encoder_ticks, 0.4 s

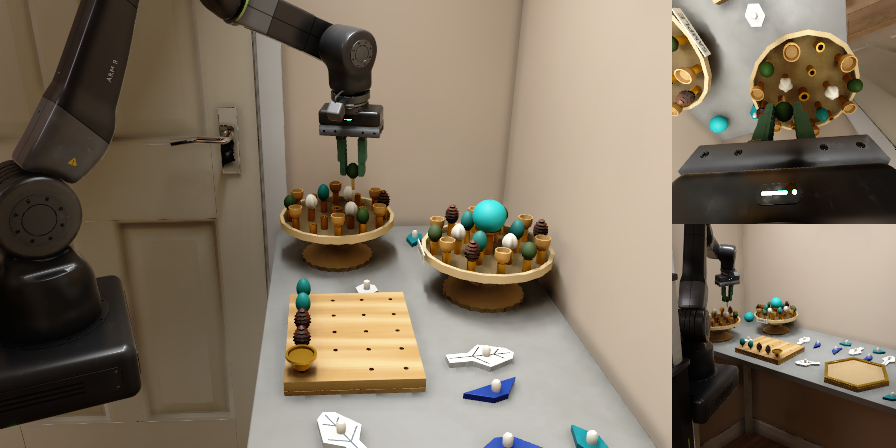R joints -16 38 76 6 61 -41, 609 106 205, 8 11 -99, -81 59 0, 24. Torso joints 469. Base. Camera 149 -915 559, 35 85 -39, 92 -39 -1
1870,2475,2909,2111,2737,1582,24,469,0,0,2048

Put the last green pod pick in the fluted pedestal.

1796,2559,2771,2101,2782,1664,20,469,0,0,2048
